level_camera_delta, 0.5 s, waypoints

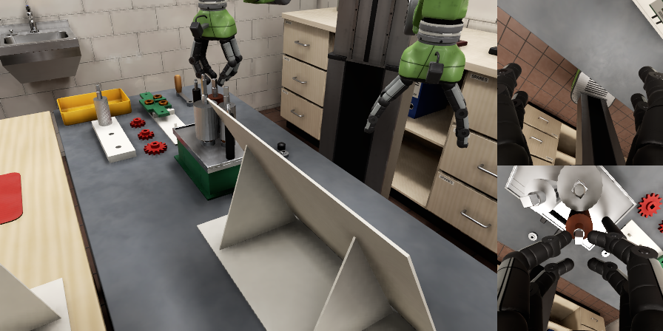R -75 275 845, 1 100 1, -94 0 34, 17, tips 18 -16 146, 18 16 145, -18 17 145, -18 -16 145. L 288 285 588, 0 100 0, -93 0 38, 126, tips 18 74 147, 18 -74 147, -18 -74 147, -18 74 147. Base. Camera 1345, 0 52 85, 100 1 0

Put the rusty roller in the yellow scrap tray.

R500504501500500500502t500501501i500499501m500496501r500503501 L500500500500501500500 B500499500
